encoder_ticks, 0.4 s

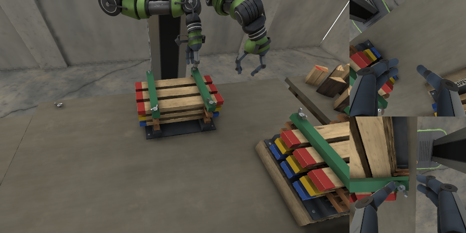R joints -67 -14 111 -36 -79 -114, 264 55 177, 0 1 -100, -100 -5 0, 42, tips 0 -32 146, 12 26 147, -12 27 147. L joints -3 -16 118 -34 -80 -122, 397 264 204, 0 -1 -100, 57 82 0, 38, tips 0 28 146, 12 -27 146, -12 -27 147. Torso joints 825. Base. Camera 969 -178 629, -64 14 -75, 19 98 3
1284,1890,3314,1641,1146,747,42,0,-32,146,12,26,147,-12,27,147,2012,1865,3388,1666,1141,659,38,0,28,146,12,-27,146,-12,-27,147,825,0,0,2048

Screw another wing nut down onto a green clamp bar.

1246,1923,3284,1594,990,928,27,0,-26,145,12,27,147,-12,27,147,2011,1863,3390,1666,1140,660,37,0,28,146,12,-27,146,-12,-27,147,825,0,0,2048
